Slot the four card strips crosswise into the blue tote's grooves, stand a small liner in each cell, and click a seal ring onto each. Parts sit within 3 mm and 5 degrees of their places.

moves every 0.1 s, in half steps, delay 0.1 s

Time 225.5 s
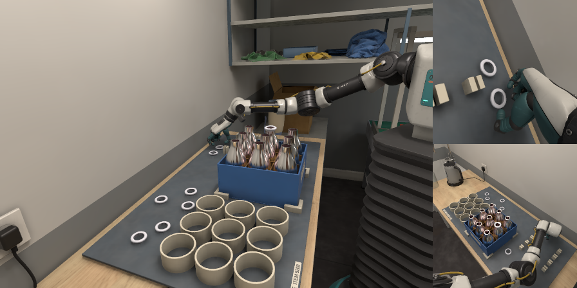C521 R498619555497599514403501475032t516514608i516579609m506543575r490541566l479539559e600566535

R505518496
hold
hold
Rt501504498i501496499
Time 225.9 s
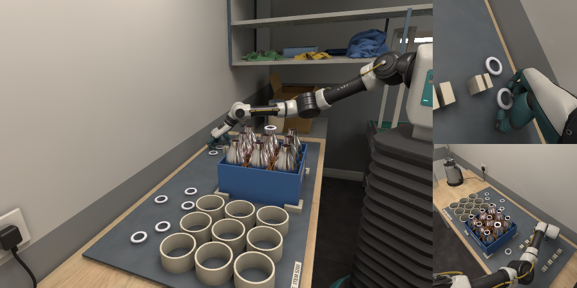C521 R498623554496599515403500475032t516514608i516579609m506543575r490541566l479539559e599567533

Rt500502500i500498500m500500499
Rt500502500i500498500m500500497r500500498l500500498
Rt500503499i500497499r500500497
Rm500500497l500500497
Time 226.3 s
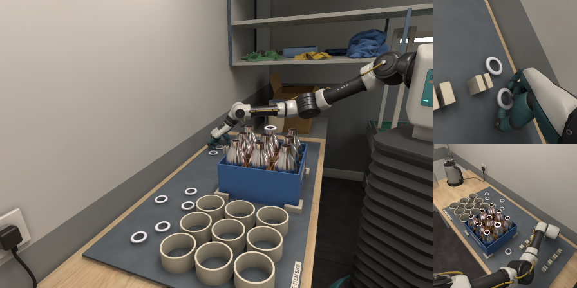C521 R497623554496599514403500475028t516517608i516577608m506543573r490541566l479539559e599567533

Rm500500497r500500497l500501498
Rt500502499i500498500
Rm500501498r500501498l500501499
hold
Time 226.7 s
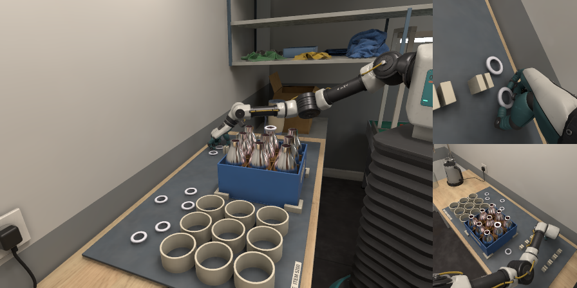C521 R498624554496599514403500475024t516520606i516575607m506543570r490541562l478540556e599568533

hold
Rt500501500i500498500
hold
hold
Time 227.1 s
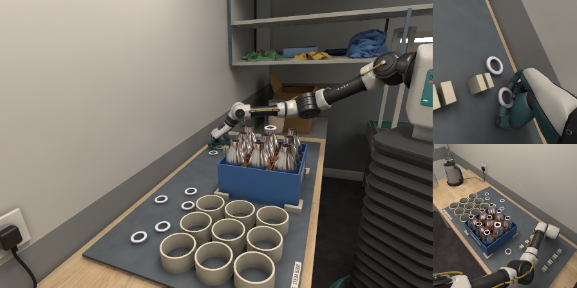C521 R498624554497599514403500475023t516521606i517573606m506544568r490541561l478540555e599568533

R504488498t501501500
R504478498502500501500i500499501
R504454498m500499501r500500501
R507430493500496500500t500501500l501499501
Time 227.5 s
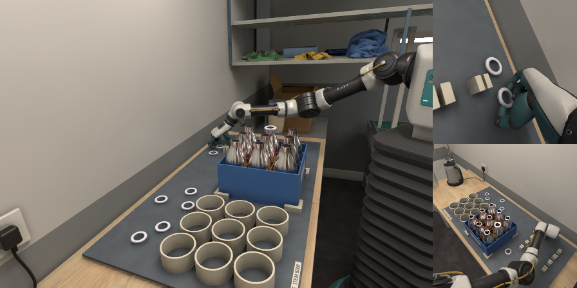C521 R498622554496599515403500475022t517521606i517572607m506544568r490541561l478540555e600567534

R510406480500488500500i500499500m500500502r500499502
R514394466500480500500
R520396454500470500500l500500501
R525408442499462497500m500500501
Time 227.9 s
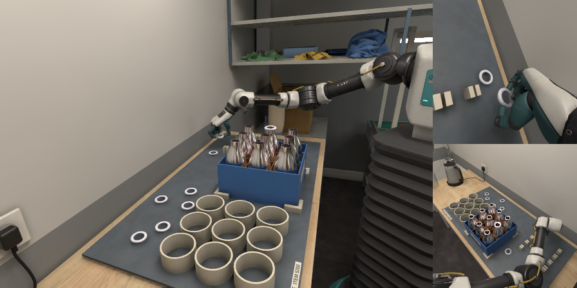C521 R499605550495599515406500466021t517522606i517572607m506544570r490540563l479539556e603561542

R525424438499458497500r500500501l500500501
R525436435499458497500m500500501
R526446436499458497500
R526452436499458497500
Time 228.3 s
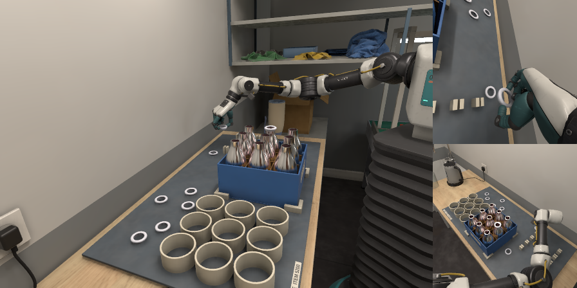C521 R503591539493599514419502442021t517522606i517572607m506544571r490540564l479539557e605551548

R529454436499458497500
R532458438499460497500
R536460440499460497500
R536460440500458500500
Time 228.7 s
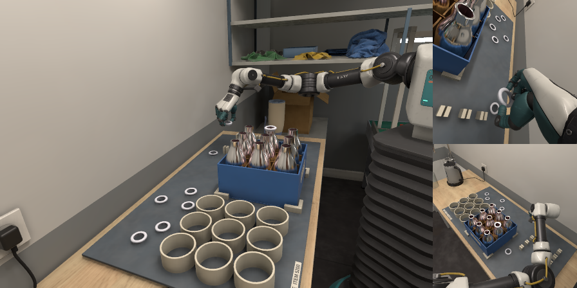C521 R509583526491599512438504422021t517522606i517572607m506544572r490540564l479539557e605548549

R539462439500458500500m500500501
R541464439500458500500
R543468440498460499500
R545468441498458499500
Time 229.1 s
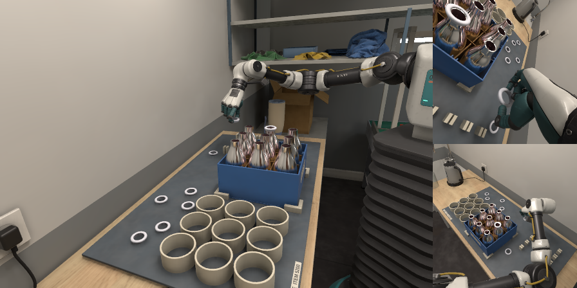C521 R516577515488599509462504408021t517522606i517572607m506544572r490540564l479539557e604545550

R546470442498458499500
R549472441500458500500
R552474441500460500500
R554474442498460499500
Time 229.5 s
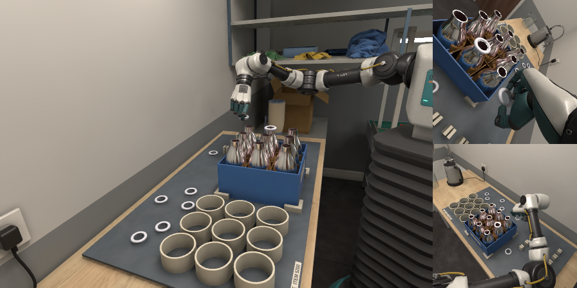C521 R524572504486599505489504401021t517522606i517572607m506544573r490540564l479539557e603545549

R555474443498460499500
R559476445498458499500
R561476444498458499500
R565478446498458499500
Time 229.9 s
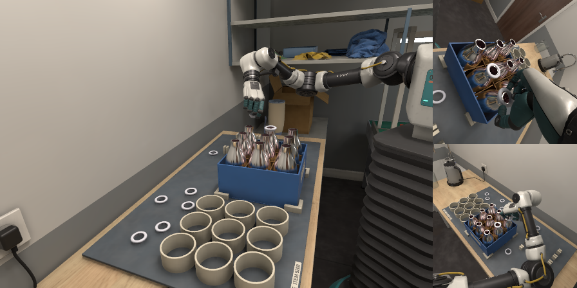C521 R535567493485599500517503401021t517522606i517572607m506544573r490540564l479539557e602546547

R568478446498460499500
R571480448498460499500
R574482447497460501500
R575484448497458501500
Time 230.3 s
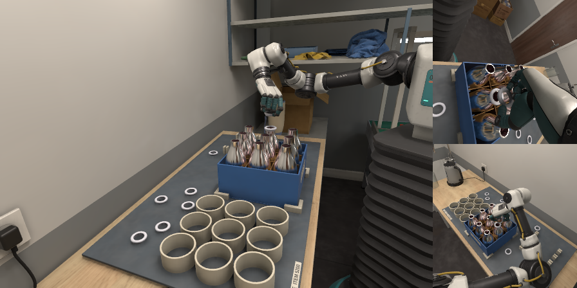C521 R548564483486599495543502410021t517522606i517572607m506544573r490540564l479539557e600548546

R574490450497458498500
R569498451497462498500
R554510461498470499500
R536516473500480500500
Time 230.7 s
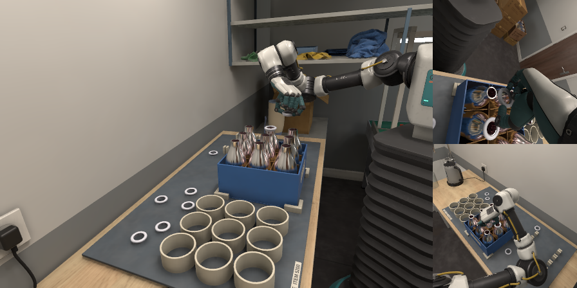C521 R562563473488599490565500424021t517522606i517572607m506544573r490540564l479539557e599551542

R519512486
R508504495
hold
hold
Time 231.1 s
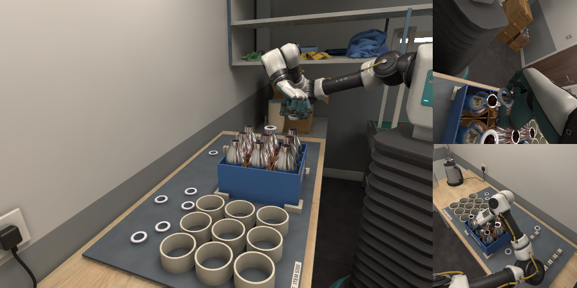C521 R565565471488599489570501428021t517522606i517572607m506544573r490540564l479539557e598554541

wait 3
R500498496
hold
R499498497
hold
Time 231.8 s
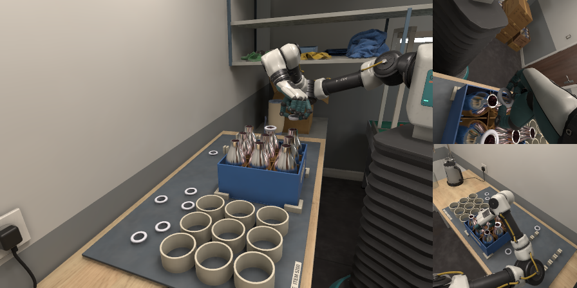C521 R565565471489599489570500428021t517522606i517572607m506544573r490540564l479539557e598555541

hold
hold
R503512499
R502528501501500498500
R502540501
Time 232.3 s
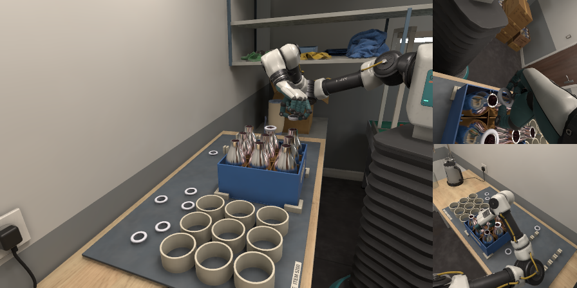C521 R565566471489599489570500428021t517522606i517572607m506544573r490540564l479539557e599555541

R500542500
R501534498
R501524498
R501512498
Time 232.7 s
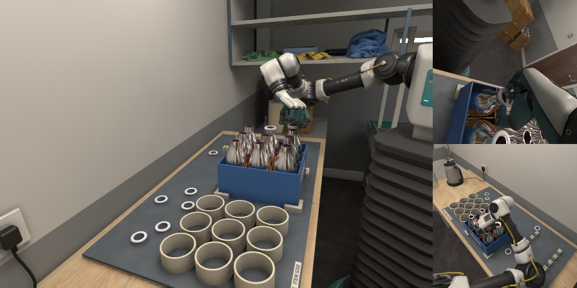C521 R565574471489599490570500428021t517522606i517572607m506544573r490540564l479539557e601557543

hold
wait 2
Rr500500501l500500501
Rt500498500i500502500m500500501
Rt499496501i499504500r500500502l500500502
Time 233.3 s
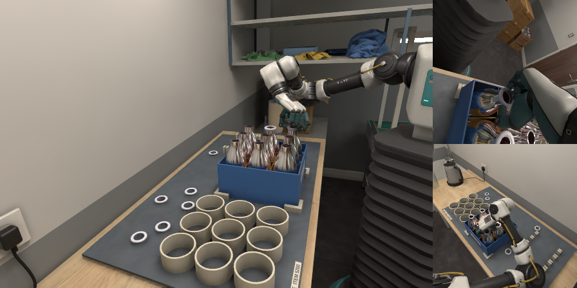C521 R565576472489599490570500428021t517522606i517572607m506544573r490540564l479539558e602557543

Rt499495501i499504500m500500502
Rm500500501
hold
Ri500501500
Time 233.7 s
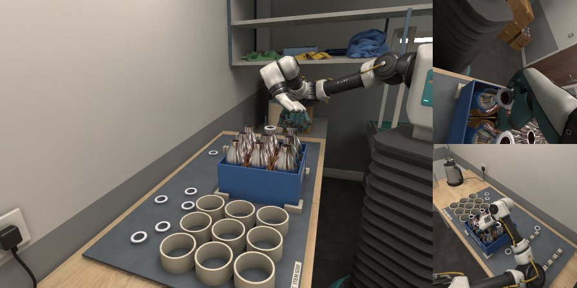C521 R565576472489599490570500428027t516517607i516576607m506544574r490540566l478539560e602557543

hold
hold
hold
hold
hold
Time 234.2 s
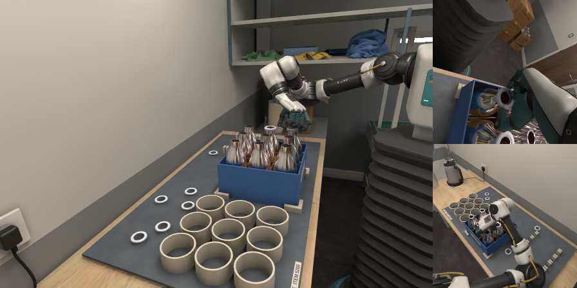C521 R565576472489599490570500428028t516517607i516577607m506544574r490540566l478539560e602557543

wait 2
R504484498t500499500i500501500
R505474496
R505476496t500499500i500501500
hold
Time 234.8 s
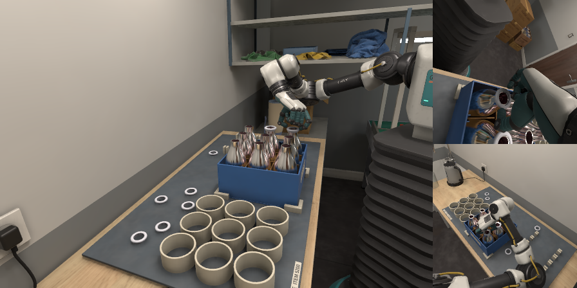C521 R565574471489599490570500428029t516516607i516577607m506544574r490540566l478539560e601556543

hold
hold
Rt501512499i501488500
R501498498
Rt501506500i500498500
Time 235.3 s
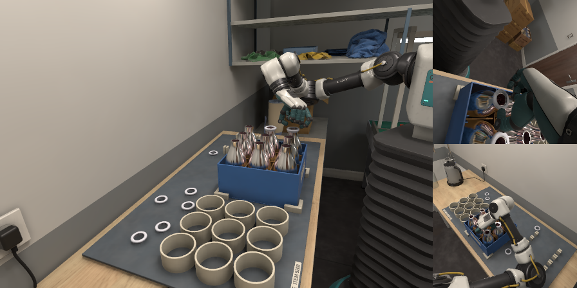C521 R565573471489599490570500428026t516518607i516575608m506544574r490540566l478539560e601556543

Rt500500499i500500499m500500499r500500499l501500499
R501498498t500497500i500498500m500499500r499500500l501500500
Rt500499500m500500501
R501500498t501503500m500500501r500500501
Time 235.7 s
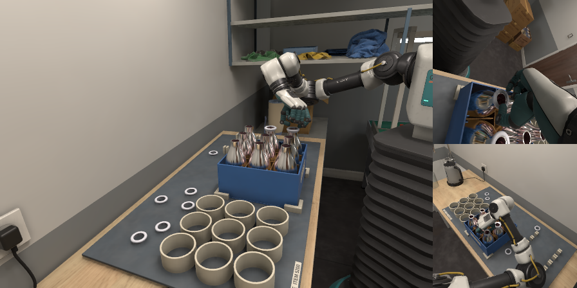C521 R565573471489599490570500428017t517524606i517569607m506544574r490540565l479539559e601556543

Rt500501500
R502500497t500503499i500497499m500500498r500500499l500500499
R502500497t500500499i500499500m500500499r500500499l500499500
R499508497t500503499i500497499m500500499r500500499l500500499
